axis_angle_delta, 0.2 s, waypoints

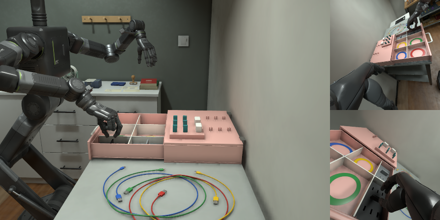R 385 -338 891, 13 2 -99, 99 -5 12, 18, tips 15 30 125, 24 64 126, 6 64 125, -10 41 66, -22 40 59. L 457 213 1086, 0 0 -100, -57 82 0, 96, tips 15 12 123, 21 -106 124, 4 -106 125, -13 -107 122, -28 -104 102. Base. Camera 641 -1363 1324, -4 95 -31, 100 4 0

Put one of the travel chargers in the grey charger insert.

right position: 0.0 0.1 2.4; rotation: 0.02 0.94 0.35 0.1; gripper: 1.9; thumb: 0.0 0.0 0.0; index: 0.0 0.0 0.0; middle: 0.0 0.0 0.0; ring: 0.0 0.0 0.0; little: 0.1 0.0 0.0
left position: 0.0 0.0 0.0
base: 0.0 0.0 0.0
